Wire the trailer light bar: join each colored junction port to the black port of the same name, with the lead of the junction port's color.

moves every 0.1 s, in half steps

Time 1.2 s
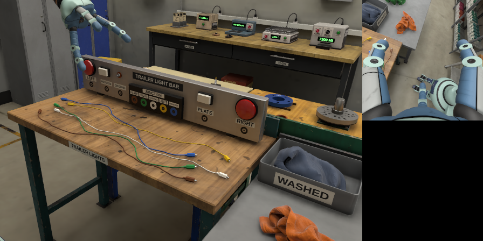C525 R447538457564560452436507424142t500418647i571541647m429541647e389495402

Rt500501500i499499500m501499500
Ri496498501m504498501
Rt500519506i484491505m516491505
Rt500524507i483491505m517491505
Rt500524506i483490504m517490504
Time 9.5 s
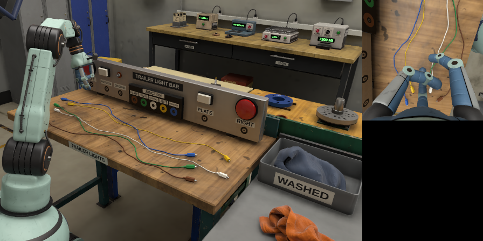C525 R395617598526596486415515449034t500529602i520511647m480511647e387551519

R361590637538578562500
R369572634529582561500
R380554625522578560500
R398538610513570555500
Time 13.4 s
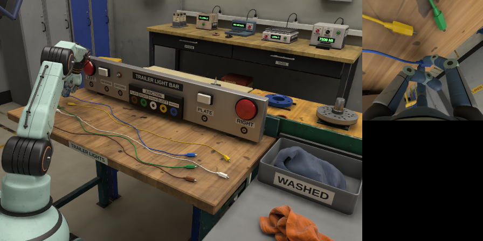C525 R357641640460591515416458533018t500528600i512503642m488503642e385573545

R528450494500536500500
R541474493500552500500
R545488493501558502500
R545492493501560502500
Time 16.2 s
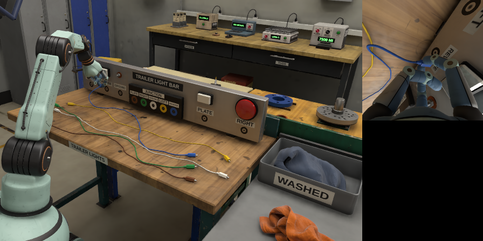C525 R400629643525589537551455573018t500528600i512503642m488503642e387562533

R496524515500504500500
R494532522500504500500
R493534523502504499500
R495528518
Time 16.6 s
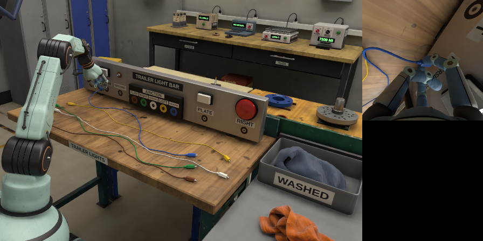C525 R399635647527589537553455572018t500527600i512503642m488503642e386566538

R497518512
R500508509
R502502505
R503500503
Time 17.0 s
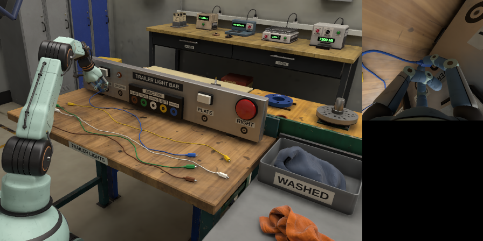C525 R399638649527589537553454571018t500528600i512503642m488503642e386568540

R504500505500502500500
R503500507
R505500507
R508500508503500497500
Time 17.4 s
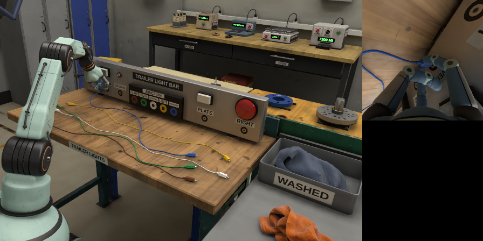C525 R400638650527589537554454571018t500528600i512502642m489502642e386569541

R508500509508500494500
R507500510508500494500
R507498510507500495500
hold
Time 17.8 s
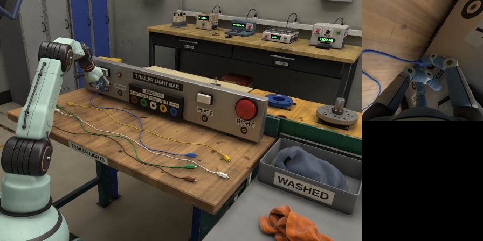C525 R401637651530586541552449569018t500528600i512500642m489500641e386569541

R504500505
hold
hold
R508500509505500498500
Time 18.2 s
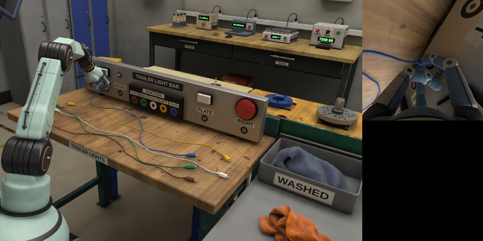C525 R401637652531586541551448569018t500528600i512499641m489499641e386568541

R513500514510500493500
R514500516510500493500
R512500517508500494500
R510500513
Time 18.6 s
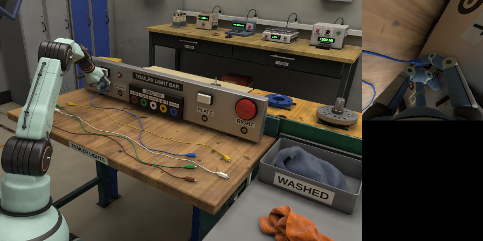C525 R402637654534582546549443565019t500527600i512496641m489497641e386568540

R506500508504498498500
hold
R505498507502500499500
hold
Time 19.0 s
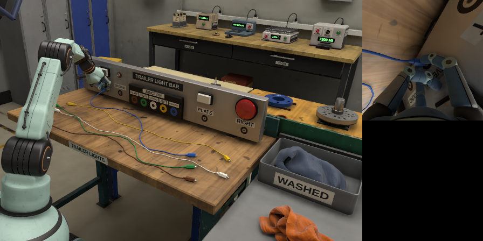C525 R403637654534581547549442565019t500528600i512496640m489497641e386568540

hold
R501498497
R496500491
R497500493
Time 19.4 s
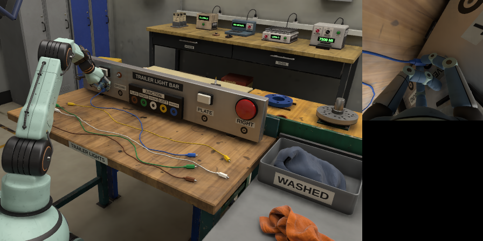C525 R402637653534581548549441565018t500528600i512498642m489500642e386567539

Rt500501501i485502493m514501493
Rt500500499m514499493
hold
Ri504503499m495503499
Ri507504499m493504499
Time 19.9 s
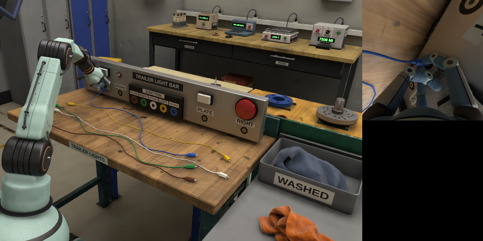C525 R402637653534581548549441565020t500528599i514500641m488502641e386567539

hold
Rt500500501i507505499m493505500
Ri505507503m495506503
Rt500501502i500506504m498505504
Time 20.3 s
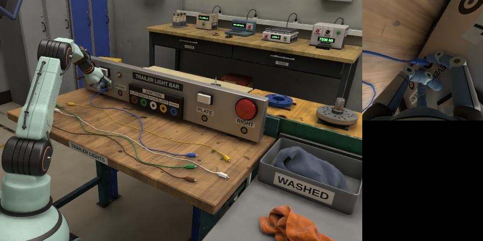C525 R402637653534581548549441565031t500528600i521507642m481508642e386567539

Rt500501502i496503503m502502503
Rt500501502i497501502m502501502
Ri495501502m501501502
Ri499502503
